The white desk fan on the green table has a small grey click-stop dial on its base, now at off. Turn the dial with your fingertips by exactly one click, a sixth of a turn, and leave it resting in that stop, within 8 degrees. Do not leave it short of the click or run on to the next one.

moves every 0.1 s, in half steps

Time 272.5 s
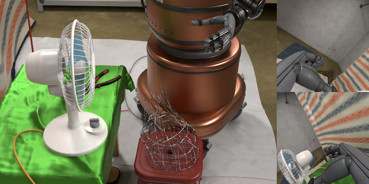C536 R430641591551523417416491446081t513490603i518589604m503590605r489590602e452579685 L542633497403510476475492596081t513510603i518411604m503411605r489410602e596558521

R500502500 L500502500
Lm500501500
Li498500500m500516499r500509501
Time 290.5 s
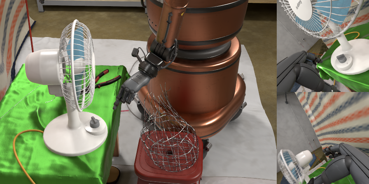C536 R430641591551523417416491446081t513490603i518589604m503590605r489590602e452579685 L487704516464593496554524581055t513507604i512416605m505463562r492467556e534595522

hold
hold
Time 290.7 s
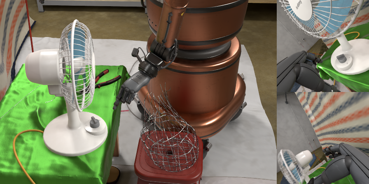C536 R430641591551523417416491446081t513490603i518589604m503590605r489590602e452579685 L487704516464593496554524581055t513507604i512416605m505463562r492467556e534595522

hold
hold
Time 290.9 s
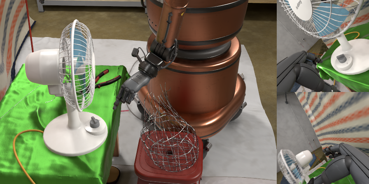C536 R430641591551523417416491446081t513490603i518589604m503590605r489590602e452579685 L487704516464593496554524581055t513507604i512416605m505463562r492467556e534595522

hold
hold
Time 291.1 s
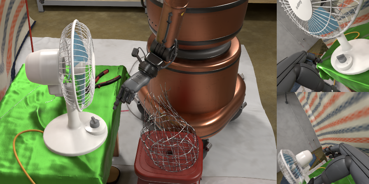C536 R430641591551523417416491446081t513490603i518589604m503590605r489590602e452579685 L487704516464593496554524581055t513507604i512416605m505463562r492467556e534595522

hold
hold
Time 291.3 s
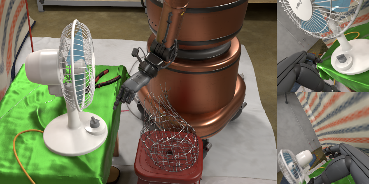C536 R430641591551523417416491446081t513490603i518589604m503590605r489590602e452579685 L487704516464593496554524581055t513507604i512416605m505463562r492467556e534595522

hold
hold
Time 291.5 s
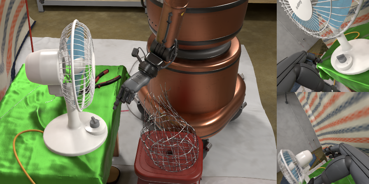C536 R430641591551523417416491446081t513490603i518589604m503590605r489590602e452579685 L487704516464593496554524581055t513507604i512416605m505463562r492467556e534595522

hold
hold
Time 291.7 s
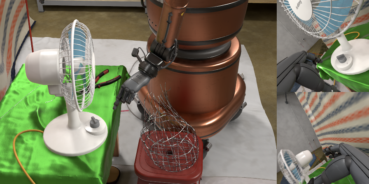C536 R430641591551523417416491446081t513490603i518589604m503590605r489590602e452579685 L487704516464593496554524581055t513507604i512416605m505463562r492467556e534595522

hold
hold
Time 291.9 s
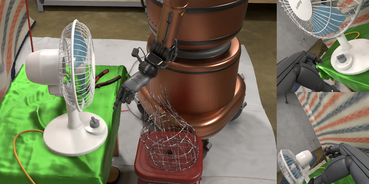C536 R430641591551523417416491446081t513490603i518589604m503590605r489590602e452579685 L487704516464593496554524581055t513507604i512416605m505463562r492467556e534595522

hold
hold
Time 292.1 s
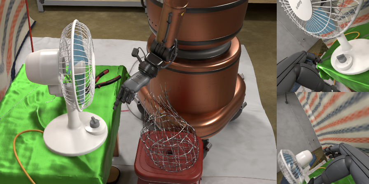C536 R430641591551523417416491446081t513490603i518589604m503590605r489590602e452579685 L487704516464593496554524581055t513507604i512416605m505463562r492467556e534595522

done
